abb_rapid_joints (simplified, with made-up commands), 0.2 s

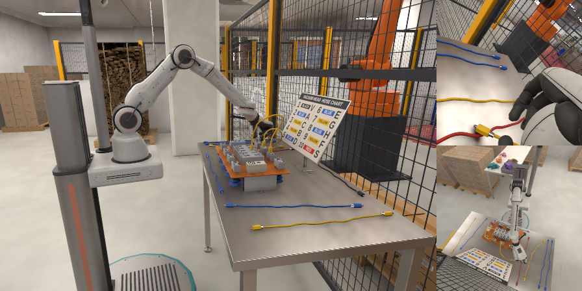R joints -5 39 93 -94 -23 84, 784 161 947, 17 7 -98, 81 56 18, 14, tips 26 42 154, 24 93 157, 9 62 105, -14 57 94, -30 55 85. Torso joints 588. Base. Camera 86 -1170 1368, 30 91 -28, 95 -32 -1
MoveAbsJ [-4.9,39.2,92.9,-94.4,-23.1,84.4], v10, fine, tool0;
g_MoveTo 14.3;
Set_thumb [25.5,41.8,154.1];
Set_index [24.3,93.3,156.8];
Set_middle [9.2,61.7,105.1];
Set_ring [-14.1,57.3,93.7];
Set_little [-30.2,55.4,84.6];
Set_torso [587.9];
Set_base [0.0,0.0,0.0];

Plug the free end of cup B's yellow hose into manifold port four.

MoveAbsJ [-4.8,39.3,93.0,-92.7,-23.0,82.4], v40, fine, tool0;
g_MoveTo 16.8;
Set_thumb [23.4,39.5,154.4];
Set_index [24.3,93.1,156.8];
Set_middle [9.2,61.8,105.3];
Set_ring [-14.2,57.2,93.0];
Set_little [-29.9,55.4,84.2];
Set_base [0.2,-0.2,0.0];
